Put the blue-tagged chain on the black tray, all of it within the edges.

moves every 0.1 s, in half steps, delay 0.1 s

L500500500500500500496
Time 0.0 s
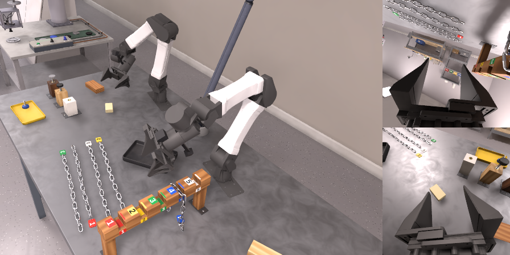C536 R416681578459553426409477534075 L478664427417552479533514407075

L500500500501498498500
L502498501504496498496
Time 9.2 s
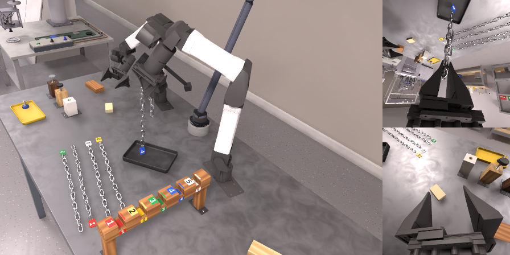C536 R416681578459553426409477534075 L472637486444581518469500405014

L496592507498500496500
L499602504495496489500
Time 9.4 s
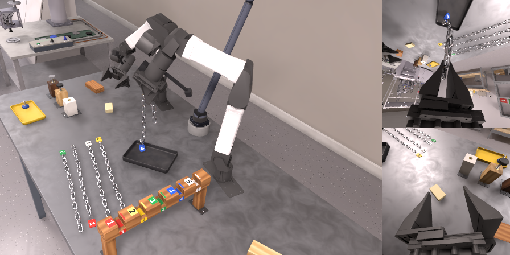C536 R416681578459553426409477534075 L473644485447583517469500405014

L506608499494494484500
L516610494492492483500
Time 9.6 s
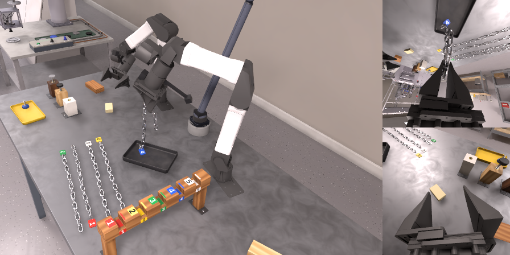C536 R416681578459553426409477534075 L474650485450585516469500405014

L523614491494492484500
L527618489495492489500
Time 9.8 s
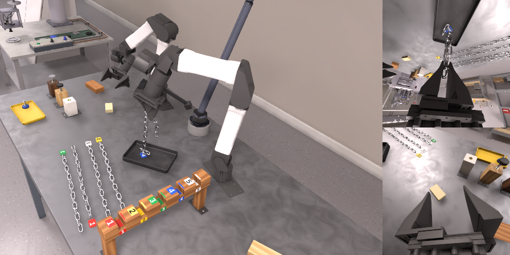C536 R416681578459553426409477534075 L476661485457589514470500405014

L527620489497494498500
L523616491
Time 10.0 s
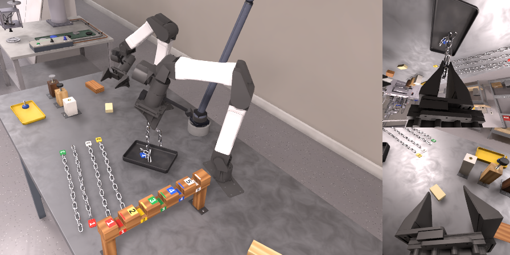C536 R416681578459553426409477534075 L479671484463592511471500404014

L513608494
L499598497
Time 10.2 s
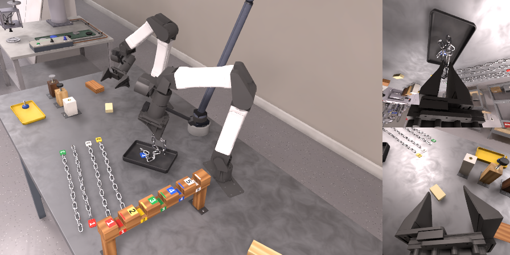C536 R416681578459553426409477534075 L482679483467594509472500404014

L487586501
L476568503
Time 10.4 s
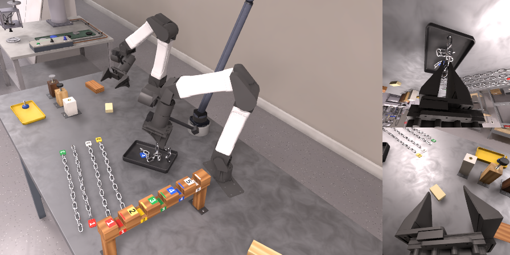C536 R416681578459553426409477534075 L487691482469595508472499404014

L469550506
L467530507
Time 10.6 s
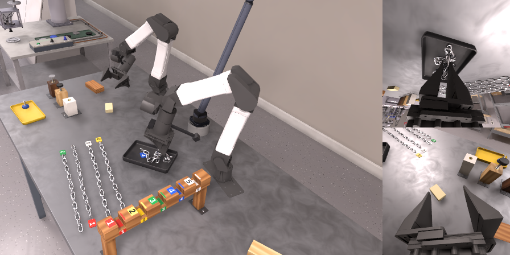C536 R416681578459553426409477534075 L488698481468594508472499404014

L469518506
hold
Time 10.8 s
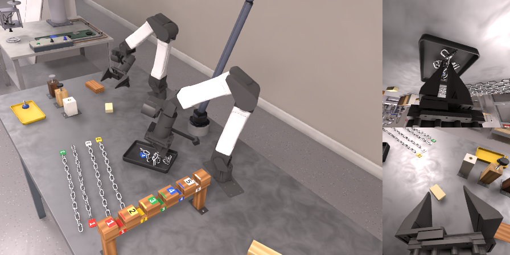C536 R416681578459553426409477534075 L487700482465593509473499404014

hold
L494512498
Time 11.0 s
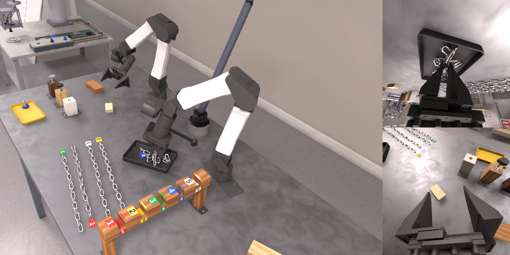C536 R416681578459553426409477534075 L485701482461592510473499404014

hold
L498510496498498499500
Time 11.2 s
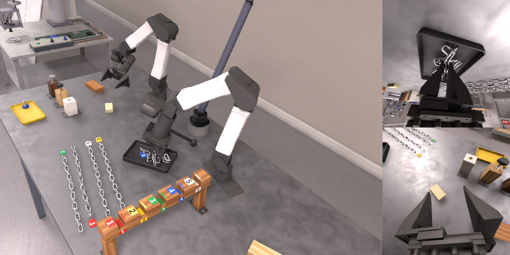C536 R416681578459553426409477534075 L484701482461591511473499404014

hold
L499510497498498499528
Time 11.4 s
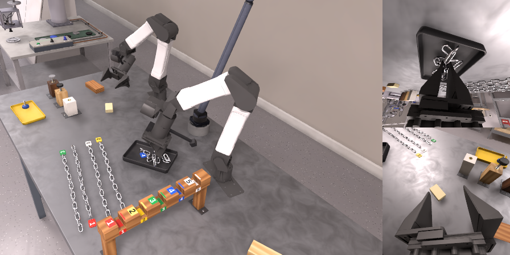C536 R416681578459553426409477534075 L484701483461591511473499404014

hold
L499508497
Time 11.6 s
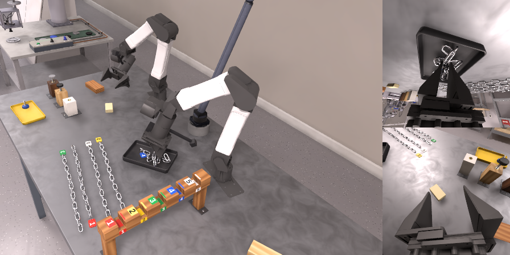C536 R416681578459553426409477534075 L484701483461591511473499404028

hold
L501504496
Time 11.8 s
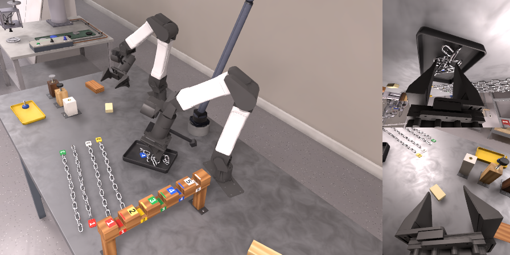C536 R416681578459553426409477534075 L484701483461591511473499404042

L502496497
L508474496498498499511
L517434492
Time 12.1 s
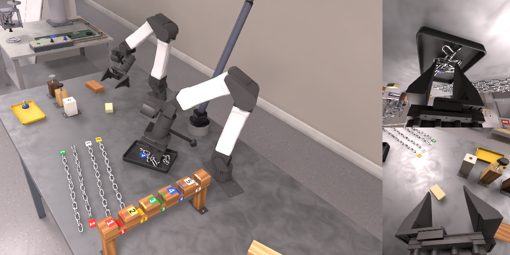C536 R416681578459553426409477534075 L484701483461591511473499404042

L526390491498498499518
L527354489
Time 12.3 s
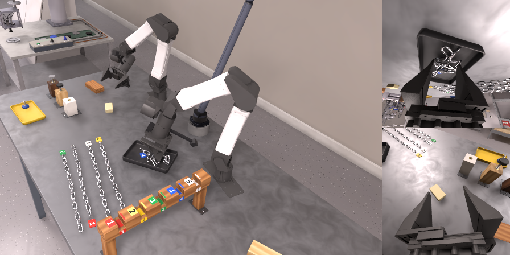C536 R416681578459553426409477534075 L485701482462592510472499404053

L531352487499498502511
L540390483
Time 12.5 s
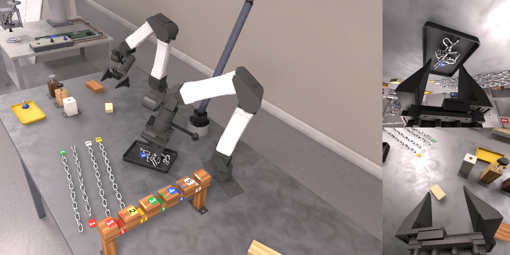C536 R416681578459553426409477534075 L485690483459591511472500404064

L547436481
hold
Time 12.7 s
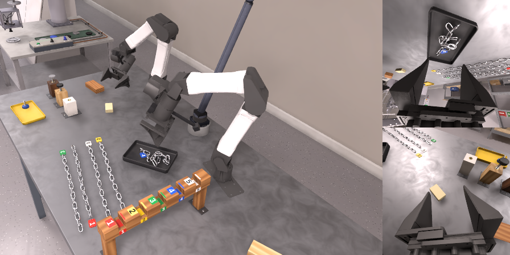C536 R416681578459553426409477534075 L484678482455588513472500404075

L533492486
hold
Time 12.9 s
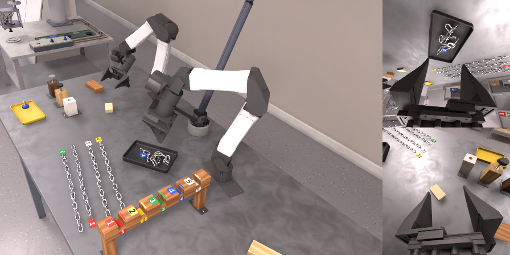C536 R416681578459553426409477534075 L487676481458590512473500404075

L509490494
hold
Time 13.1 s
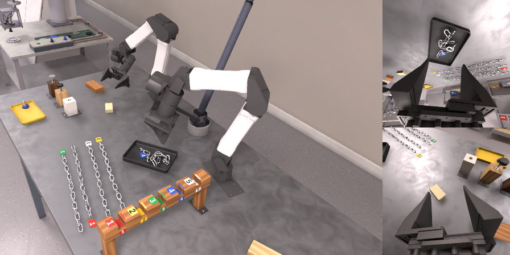C536 R416681578459553426409477534075 L489676481461591511472500404075

hold
hold
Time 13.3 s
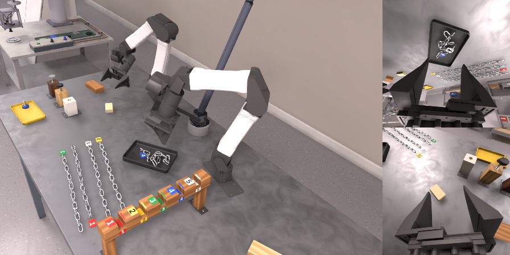C536 R416681578459553426409477534075 L490676481462592510473499404075

hold
hold
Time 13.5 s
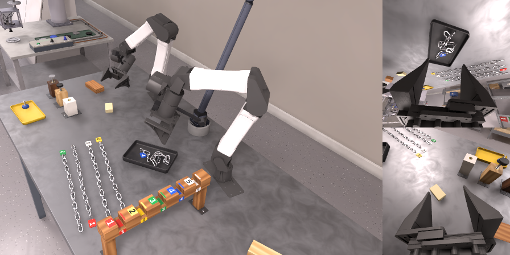C536 R416681578459553426409477534075 L490676481462592510473499404075

hold
hold
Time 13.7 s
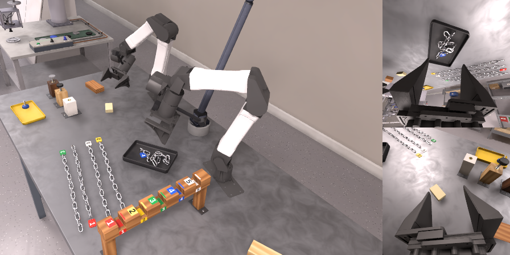C536 R416681578459553426409477534075 L490676481462592510473499404075

hold
hold
